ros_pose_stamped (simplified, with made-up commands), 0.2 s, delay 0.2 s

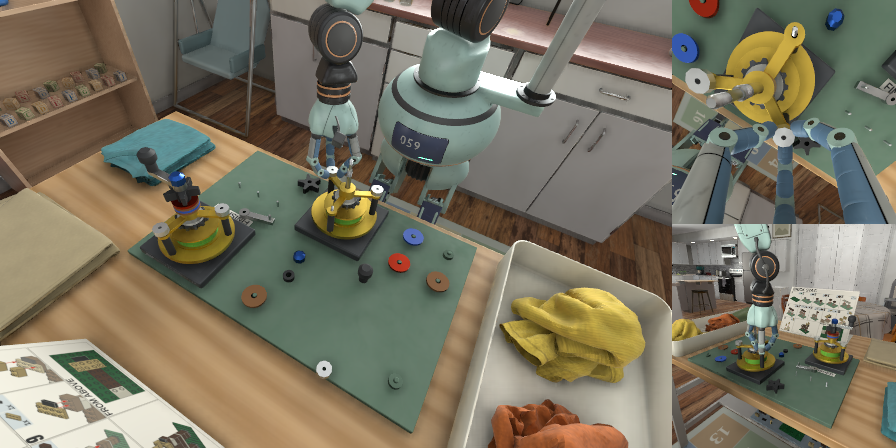R 341 -105 118, 7 10 -99, 9 -99 -9, 18, tips 0 -18 145, 16 8 145, -13 9 144. Base. Camera 821 136 553, -60 -27 -75, -49 87 8
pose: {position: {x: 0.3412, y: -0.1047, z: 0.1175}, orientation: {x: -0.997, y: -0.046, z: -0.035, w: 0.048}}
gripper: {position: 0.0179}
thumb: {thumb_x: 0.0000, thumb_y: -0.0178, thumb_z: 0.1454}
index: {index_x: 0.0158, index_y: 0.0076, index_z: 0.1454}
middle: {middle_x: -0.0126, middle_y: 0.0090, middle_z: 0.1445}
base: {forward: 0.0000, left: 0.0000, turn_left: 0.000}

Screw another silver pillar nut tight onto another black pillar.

pose: {position: {x: 0.3421, y: -0.1040, z: 0.1186}, orientation: {x: -0.916, y: 0.396, z: -0.011, w: 0.063}}
gripper: {position: 0.0032}
thumb: {thumb_x: 0.0000, thumb_y: 0.0034, thumb_z: 0.1333}
index: {index_x: -0.0130, index_y: -0.0032, index_z: 0.1256}
middle: {middle_x: 0.0119, middle_y: -0.0107, middle_z: 0.1255}
base: {forward: 0.0001, left: 0.0001, turn_left: 0.000}
